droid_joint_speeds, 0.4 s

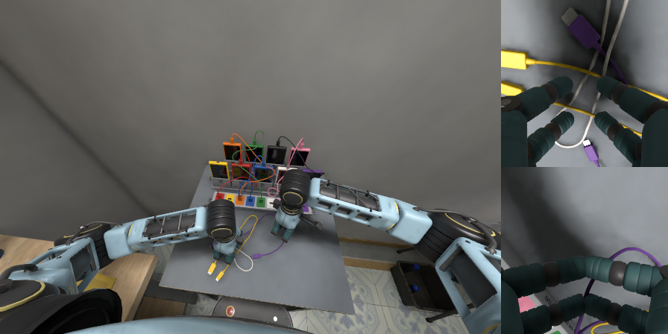R joints 60 32 -82 113 65 -97 -72, 364 -82 69, -5 -7 -100, -87 49 1, 0, tips 19 -4 106, 19 5 107, -19 6 109, -19 -5 108. L joints 30 39 -67 129 43 -101 -116, 290 99 33, 0 0 -100, 98 -20 0, 19, tips 19 18 131, 19 -18 131, -19 -18 131, -19 18 131. Torso joints 743. Base. Camera 131 10 621, 66 8 -75, 13 -99 0

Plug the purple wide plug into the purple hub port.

[0.00, 0.00, 0.00, 0.00, 0.00, 0.00, 0.00, 1.00, 0.000, 0.000, 0.000, 0.000, 0.000, 0.000, 0.000, 0.000, 0.000, 0.000, 0.000, 0.000, -0.01, 0.00, -0.02, -0.04, -0.03, 0.05, -0.02, 0.83, 0.000, 0.000, 0.000, 0.000, 0.000, 0.000, 0.000, 0.000, 0.000, 0.000, 0.000, 0.000, 0.000, 0.000, 0.000, 0.000]
